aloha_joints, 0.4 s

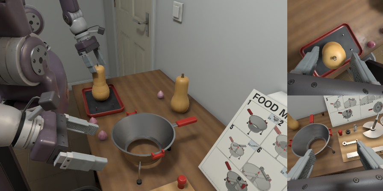R joints 120 4 49 138 69 51 -10, 174 -315 235, 83 -2 -56, -6 -100 -5, 94. L joints 26 -7 52 127 89 21 23, 294 213 185, 28 -27 -92, -69 -72 0, 70. Torso joints 763. Base. Camera 138 -673 574, 33 78 -52, 92 -39 0
[0.456, -0.127, 0.906, 2.210, 1.556, 0.371, 0.395, 0.75, 2.099, 0.077, 0.853, 2.417, 1.210, 0.893, -0.171, 1.00, 0.763, 0.000, 0.000, 0.000]

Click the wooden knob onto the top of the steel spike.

[0.567, -0.070, 0.601, 2.389, 1.420, 0.341, 0.640, 0.75, 1.411, -0.131, 0.874, 2.478, 1.881, 0.905, -0.020, 1.00, 0.763, 0.000, 0.000, 0.000]
